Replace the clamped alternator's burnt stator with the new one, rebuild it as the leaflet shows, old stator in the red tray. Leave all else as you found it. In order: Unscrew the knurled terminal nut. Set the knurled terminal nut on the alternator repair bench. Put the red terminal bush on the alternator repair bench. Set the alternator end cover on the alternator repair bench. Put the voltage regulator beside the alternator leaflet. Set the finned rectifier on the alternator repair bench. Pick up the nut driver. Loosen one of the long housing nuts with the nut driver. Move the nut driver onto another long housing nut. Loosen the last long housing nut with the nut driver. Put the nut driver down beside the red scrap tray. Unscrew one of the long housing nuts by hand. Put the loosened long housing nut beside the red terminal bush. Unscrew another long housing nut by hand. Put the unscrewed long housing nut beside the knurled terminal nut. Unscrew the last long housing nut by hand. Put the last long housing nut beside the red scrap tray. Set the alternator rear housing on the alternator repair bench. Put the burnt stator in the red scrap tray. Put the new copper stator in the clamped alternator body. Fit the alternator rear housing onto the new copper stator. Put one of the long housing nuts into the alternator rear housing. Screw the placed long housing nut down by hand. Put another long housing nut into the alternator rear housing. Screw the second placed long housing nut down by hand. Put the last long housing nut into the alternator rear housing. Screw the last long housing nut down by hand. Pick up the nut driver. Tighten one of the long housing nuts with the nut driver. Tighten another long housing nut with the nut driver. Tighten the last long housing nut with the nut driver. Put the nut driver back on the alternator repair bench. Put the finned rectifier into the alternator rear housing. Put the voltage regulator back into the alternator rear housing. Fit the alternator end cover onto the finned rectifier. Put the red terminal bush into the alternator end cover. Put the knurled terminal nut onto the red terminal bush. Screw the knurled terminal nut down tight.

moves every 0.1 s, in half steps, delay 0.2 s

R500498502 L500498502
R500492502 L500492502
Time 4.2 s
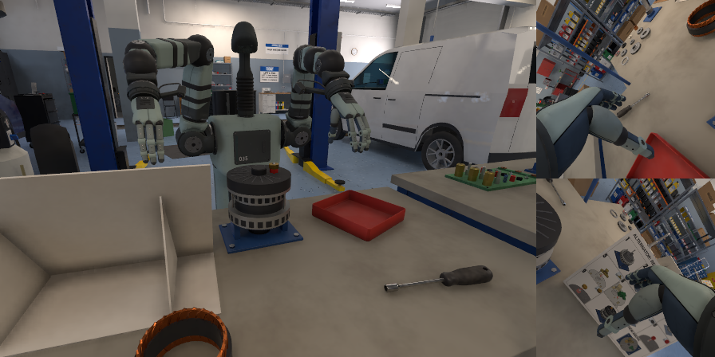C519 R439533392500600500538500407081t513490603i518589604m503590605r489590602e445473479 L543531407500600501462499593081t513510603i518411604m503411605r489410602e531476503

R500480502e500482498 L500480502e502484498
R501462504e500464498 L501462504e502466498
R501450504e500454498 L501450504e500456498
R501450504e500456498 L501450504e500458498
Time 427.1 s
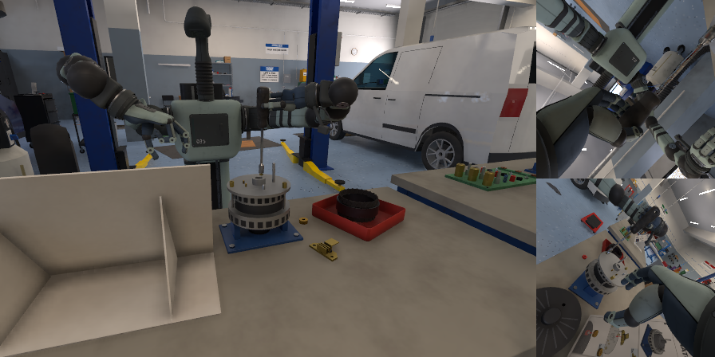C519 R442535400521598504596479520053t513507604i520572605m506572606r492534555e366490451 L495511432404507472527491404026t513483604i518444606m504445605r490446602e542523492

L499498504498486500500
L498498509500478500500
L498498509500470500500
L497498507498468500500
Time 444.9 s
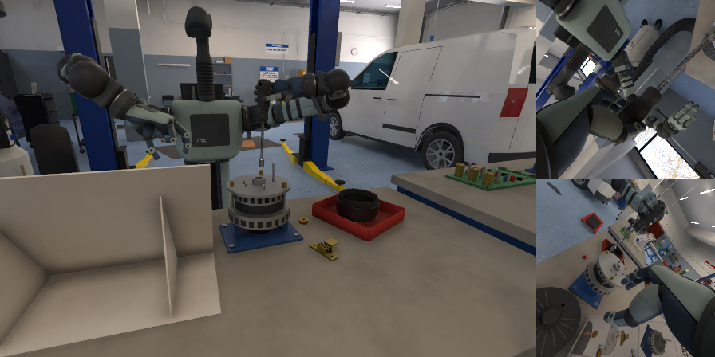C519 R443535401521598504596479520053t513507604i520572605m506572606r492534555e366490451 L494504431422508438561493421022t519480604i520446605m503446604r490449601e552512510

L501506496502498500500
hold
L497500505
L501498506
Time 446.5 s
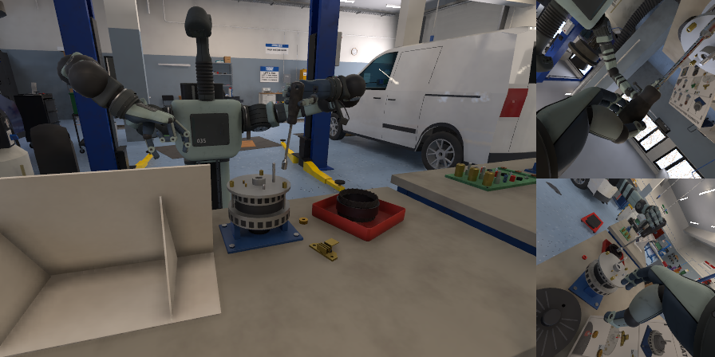C519 R442535401521598504596479520053t513507604i520572605m506572606r492534555e366490451 L515507423453512413588507453021t522479604i521445606m503446605r489450601e557511522

L510502498502464512500
L510502498502464512500
L508502498500464512500
L507502496500464512500
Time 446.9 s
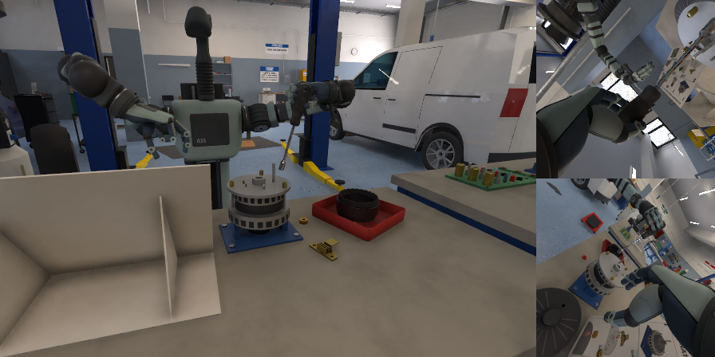C519 R442535401521598504596479520053t513507604i520572605m506572606r492534555e367490451 L518508422476511403596516478021t522479604i521445606m503446605r490451601e559511531

L507502496498464513500
L507502496496464511500
L507502496496464511500
L509502496496464511500
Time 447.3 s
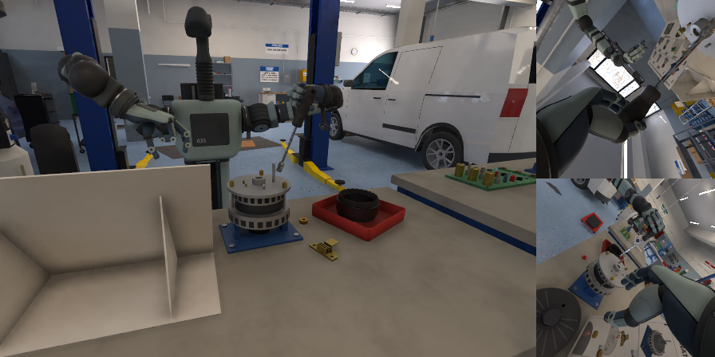C519 R442535401521598504596479520053t513507604i520572605m506572606r492534555e367490451 L521509421501510400597524504021t522479604i521445606m503446605r490451601e560513537

L509502496494464511500t498471489r500505498
L509504494492464510500
L507504494491464508500
L507504496493468507500
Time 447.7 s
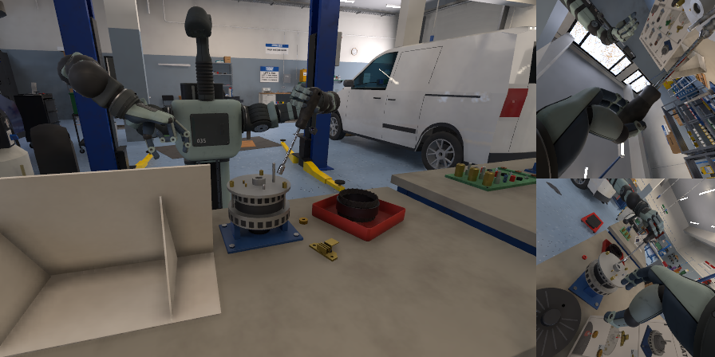C519 R442535401521598504596479520053t513507604i520572605m506572606r492534555e367490451 L524510420524508403592531525021t522480604i521445606m503446605r490451601e561514539

L505500497495474505500
L504500499495482503500
L500498502496490503500
hold
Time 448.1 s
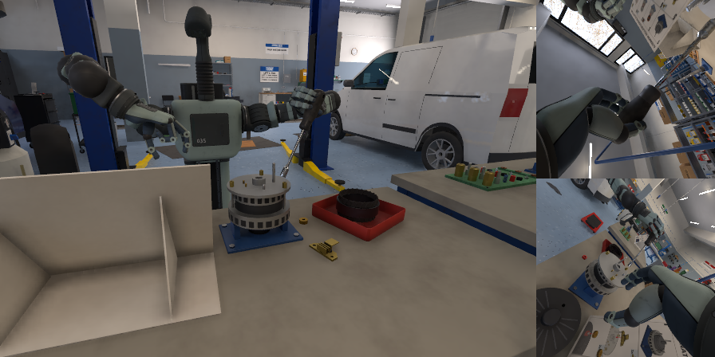C519 R442535401521598504596479520053t513507604i520572605m506572606r492534555e367490451 L527511418545505411582537543021t522480604i521445606m503447604r490452601e560513536

hold
hold
L498500498502502498500
L499500496505502495500
L500500498505502495500
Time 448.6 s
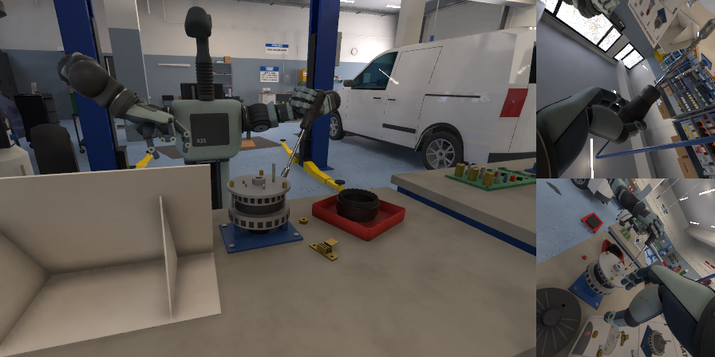C519 R442535401521598504596479520053t513507604i520572605m506572606r492534555e367490451 L527511419549504413580539546021t522480604i521445606m503447604r490452601e560513535

L498500500503500495500
L498500500
L498498500502500498500
hold
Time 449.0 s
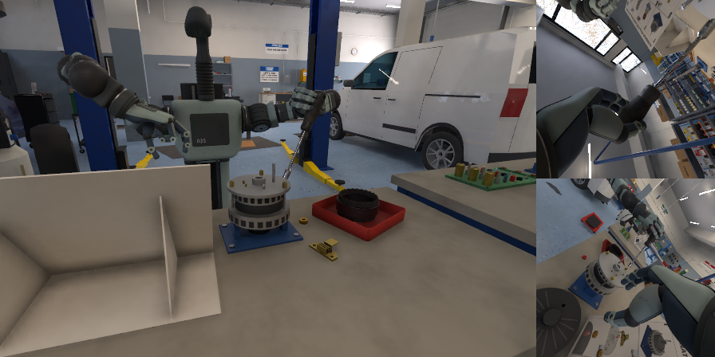C519 R442535401521598504596479520053t513507604i520572605m506572606r492534555e367490451 L527511418548506412581534547021t522480604i521445606m503447604r490452601e560512534

hold
hold
L498498500504502497500t496471489m500509495r501505498
L500498498505502497500
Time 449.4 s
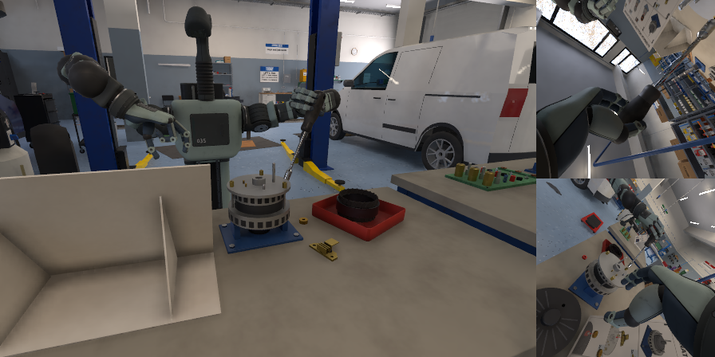C519 R442535401521598504596479520053t513507604i520572605m506572606r492534555e367490451 L527511417548506412582533547021t522480604i521445606m503447604r490452601e560512534

L500496498505502497500
hold
hold
hold
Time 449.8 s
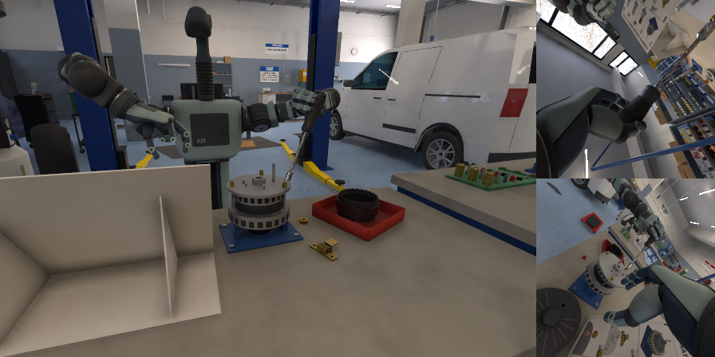C519 R442535401521598504596479520053t513507604i520572605m506572606r492534555e367490451 L527511417547508412583530547021t522480604i520445606m502447604r490452601e559511534

L496502501502500500500
L494506499
L494506499502500498500
L494504499502498500500
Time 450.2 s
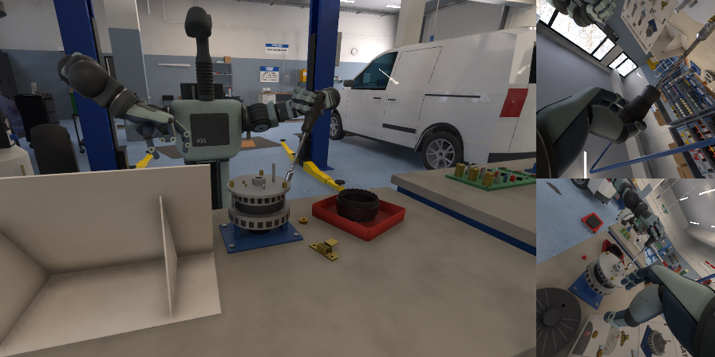C519 R442535401521598504596479520053t513507604i520572605m506572606r492534555e367490451 L527512417547508412583529547021t522480604i520445606m502447604r490452601e559511534

L493500497507488505500e494490481
L491498498507482507500
L491500498497508496500
L494500499485536489500
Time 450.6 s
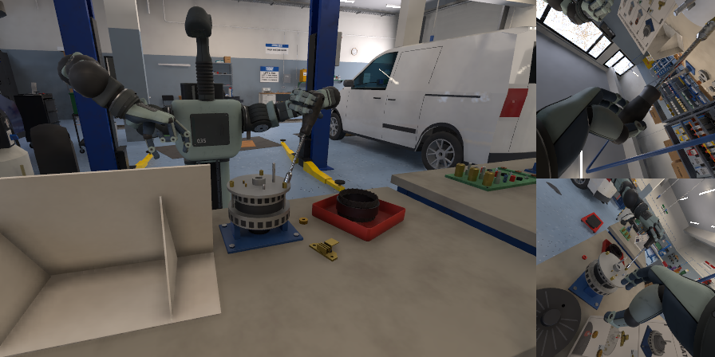C519 R442535401521598504596479520053t513507604i520572605m506572606r492534555e367490451 L526512416551512415580529552021t522480604i520445605m502447604r490453601e559509532

L498502498498510498500
L493500495512472508500
L485498495502494502500
L490500500488528490500
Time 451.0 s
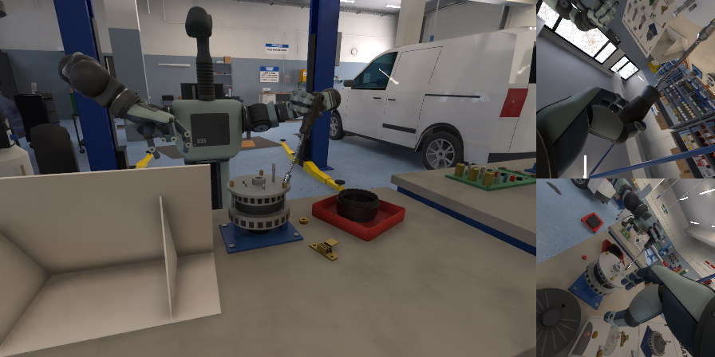C519 R443535401521598504596479520053t513507604i520572605m506572606r492534555e367490451 L525512415544508410585529544021t522480604i520446605m502447604r490453601e559511533

L500504502498506498500
L500502500512470510500
L492500500507480505500
L492500502495508495500
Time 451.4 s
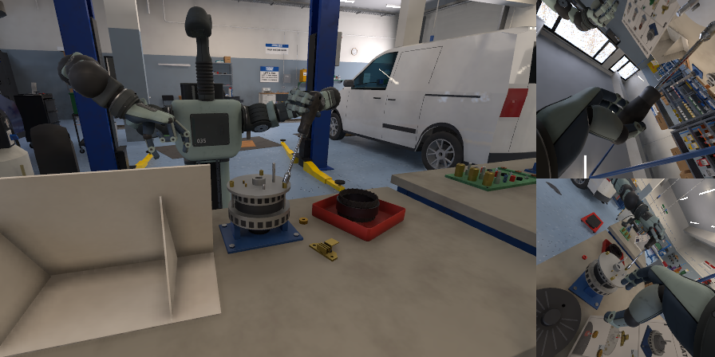C519 R443535401521598504596479520053t513507604i520572605m506572606r492534555e367490451 L524512415547510412583529548021t521480604i520446605m502447604r490452601e559510531

L501502504493516495500
L505502503498508498500
L500502502t499470489m501508497
hold
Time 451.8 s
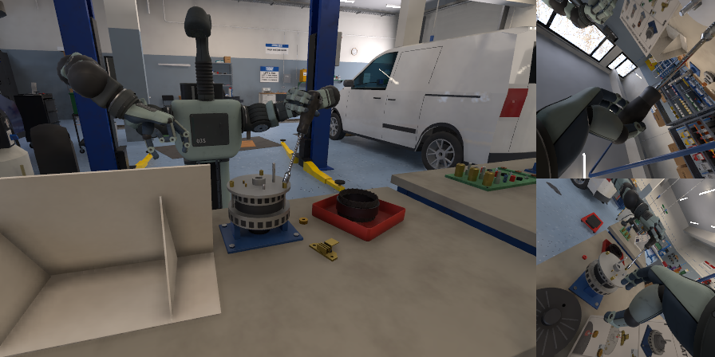C519 R442535401521598504596479520053t513507604i520572605m506572606r492534555e367490451 L524512415547508412584528547021t521480604i520446605m502447604r490452601e558509531

L494500499500502498500
L484494491503512487500
L472490481508518478500
L462490473518492480500
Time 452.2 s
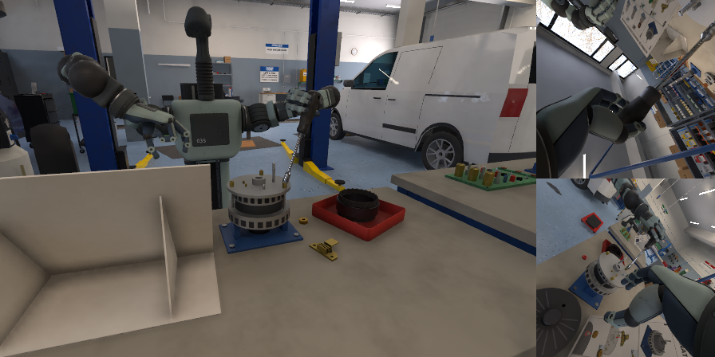C519 R442535401521598504596479520053t513507604i520572605m506572606r492534555e367490451 L523512415546508412584528546021t521480604i520446605m502447604r490452601e558509531

L457492470527464484500e443416432
L458496476520488479500
L468500482509530476500
L476504482512512479500
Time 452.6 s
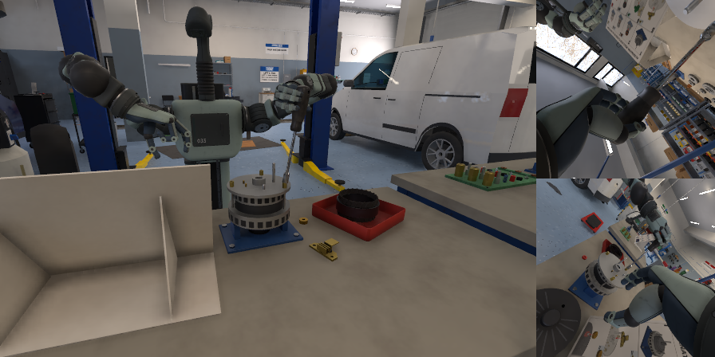C519 R443535401521598504596479520053t513507604i520572605m506572606r492534555e367490451 L517509410551512415584511553021t521480604i520446605m502447604r490453601e552498523

L476506481517470484500t501470489r500505498
L470506484515484485500
L478508490509524486500
L498508498505524493500
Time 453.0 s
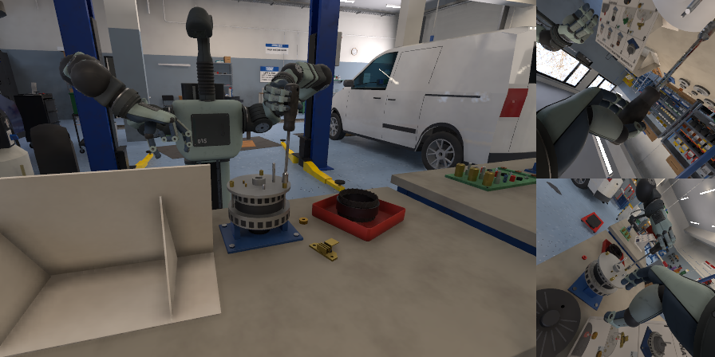C519 R443535401521598504596479520053t513507604i520572605m506572606r492534555e367490451 L510508405555513418583491554021t521480604i520446605m502447604r490453601e545490517

L509506502502498498500
L505506503502488500500
hold
hold
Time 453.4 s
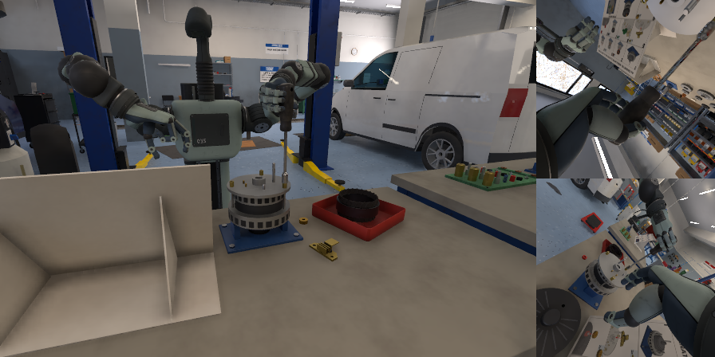C519 R443535401521598504596479520053t513507604i520572605m506572606r492534555e367490451 L509509404549513414587486547021t522480604i520446605m502448604r490454600e544489517

hold
L500510500502472500500e467478470
L499510496502444502500e422452440
L493510493502432500500e388446421
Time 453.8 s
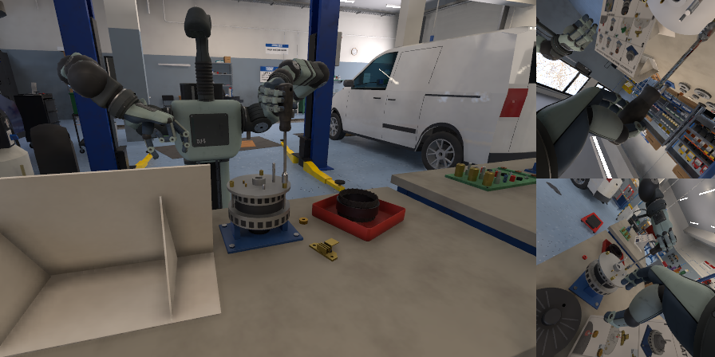C519 R442535401521598504596479520053t513507604i520572605m506572606r492534555e367490451 L509509404551513415586486550021t522480604i520446605m502448604r490454600e543489516

L493510493502436500500
L496508499502458500500
L503508504500488502500
L510510508500526502500
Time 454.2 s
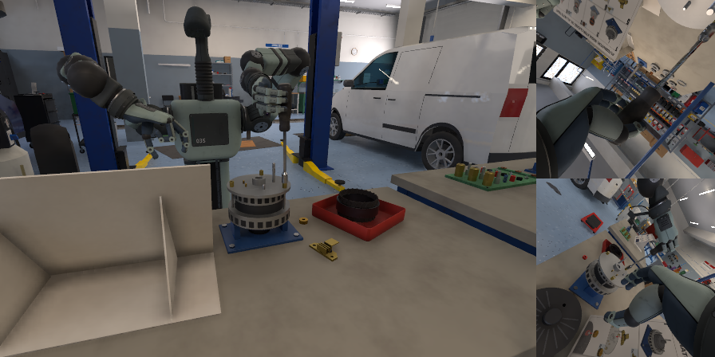C519 R442535401521598504596479520053t513507604i520572605m506572606r492534555e367490451 L508508403582513445557485581021t521480604i520446605m502448604r490454600e524479503

L510510510502556502500
L510510510500566500500
L507510507500562500500e599568555
L503508504500550500500
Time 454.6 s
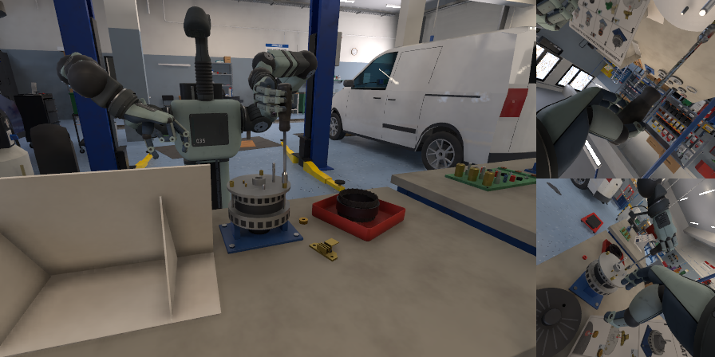C519 R442535401521598504596479520053t513507604i520572605m506572606r492534555e367490451 L508508404572514432569485571021t521480604i520446605m502448604r490454600e531481508

L503508504500540500500
L503508504500536500500
L505508505500534500500
L505498505498532500500
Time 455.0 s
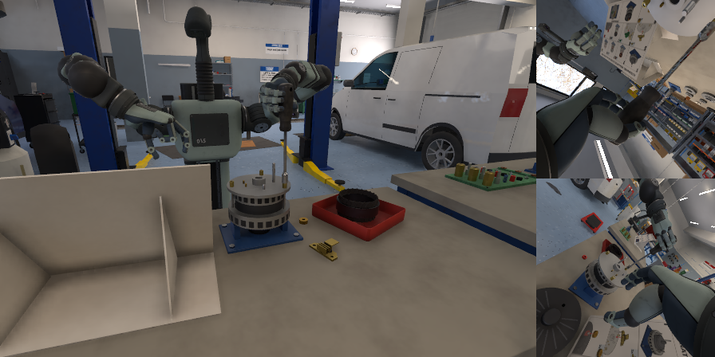C519 R442535401521598504596479520053t513507604i520572605m506572606r492534555e367490451 L508509404540513409591486539021t521480604i520446605m502448604r490454600e546491517

L503494505498530500500
L501494504498520500500
hold
Lt497471490
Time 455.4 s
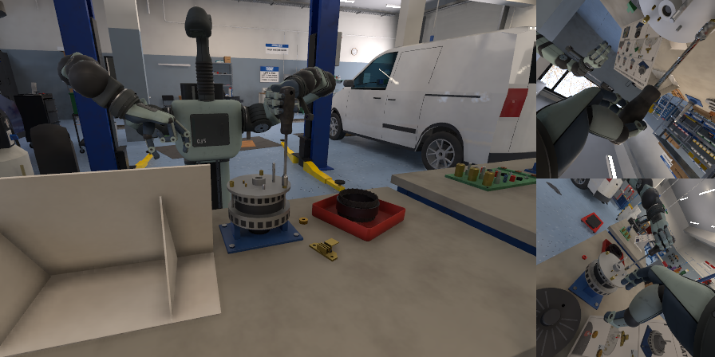C519 R442535401521598504596479520053t513507604i520572605m506572606r492534555e367490451 L509510404521514403597486519020t523480604i520446605m502448604r490454600e550496520

hold
Lt497478494i497515495m501506498
Lt499492498i499505498m500502499r500501499
Lt500501500i501500500m500499500r500499500
Li501500500
Li500499500m500499500r500499500
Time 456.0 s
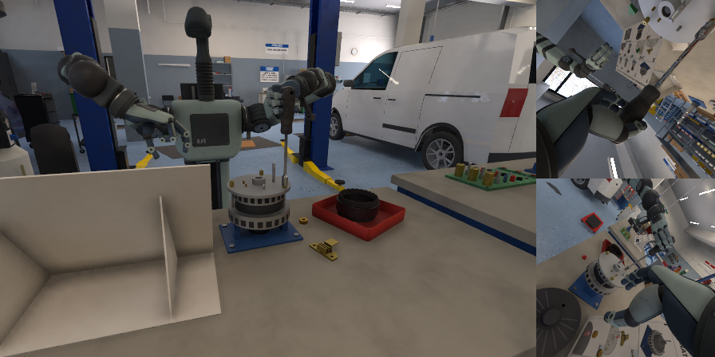C519 R442535401521598504596479520053t513507604i520572605m506572606r492534555e367490451 L509510404518514403598486516021t523480604i519446606m502448604r490453601e550497520

Lt499500500m500499500r500499500
Lt500502500i500497500m500497500r500497500
Lt497505500i500493500m500493500r500491501
Lt494508500i499490500m500489501r500483501
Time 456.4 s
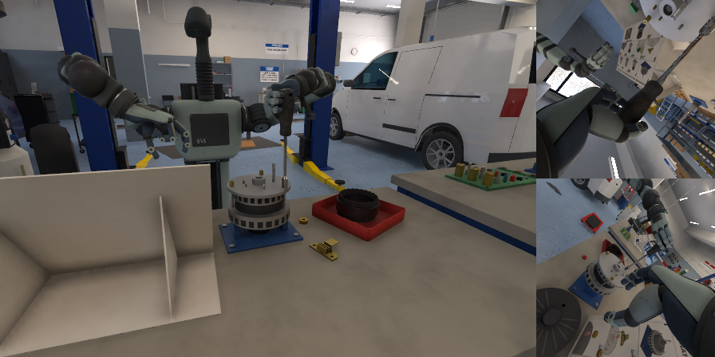C519 R442535401521598504596479520053t513507604i520572605m506572606r492534555e367490451 L508509404518513402598486516024t523482604i520444606m502446604r490452601e550497520

Lt492505500i498492500m501491501r500485501
Lt493502500m501494501
hold
Lt497500500
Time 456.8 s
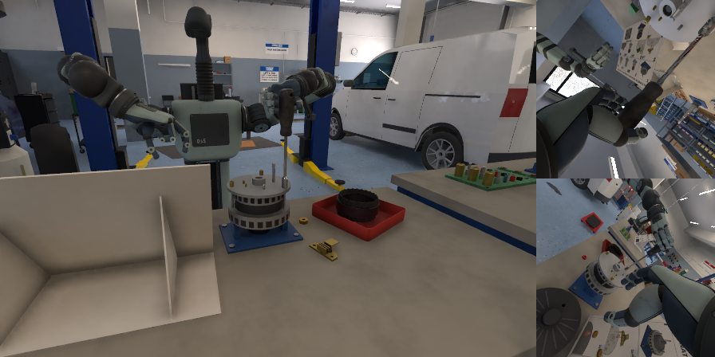C519 R442535401521598504596479520053t513507604i520572605m506572606r492534555e367490451 L509510404518513403598486516041t517488604i519434606m503435605r490435602e550497520

Li499500500r500499500
hold
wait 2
L499502504496494503500
L497506505493488506500
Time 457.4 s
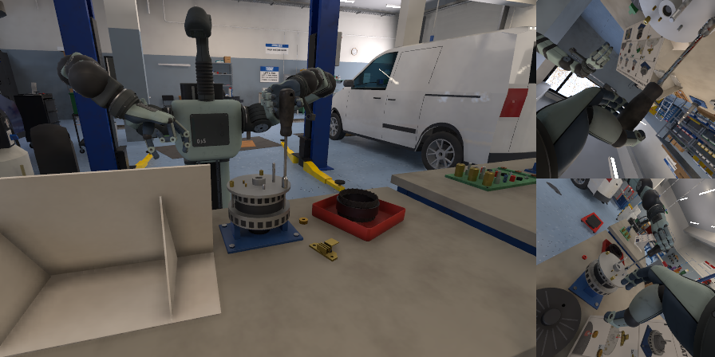C519 R442535401521598504596479520053t513507604i520572605m506572606r492534555e367490451 L509510404518513403598486516042t513488604i518433606m503434605r490433602e550497520

L497510505489480508500
L497510505487476509500
L497510505486474509500
L497510505483474508500
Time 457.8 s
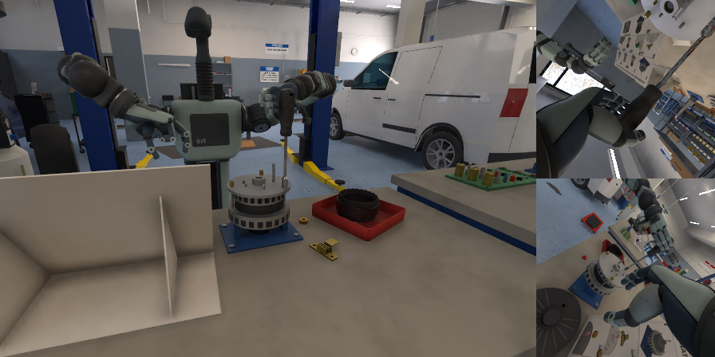C519 R442535401521598504596479520053t513507604i520572605m506572606r492534555e367490451 L509511404526510404596490525042t513488604i518433606m503434605r490433602e551498520

L496510503487480505500
L496506503491486504500
hold
hold
